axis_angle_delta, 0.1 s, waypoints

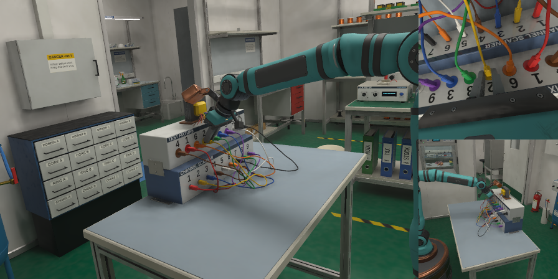R 777 -11 174, 57 8 -82, -13 99 0, 16. Camera -41 804 481, 68 -68 -26, -72 -69 -9

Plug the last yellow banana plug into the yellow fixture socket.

position: 0.0 0.0 -0.1; rotation: 0.11 -0.98 -0.18 1.0; gripper: 2.4
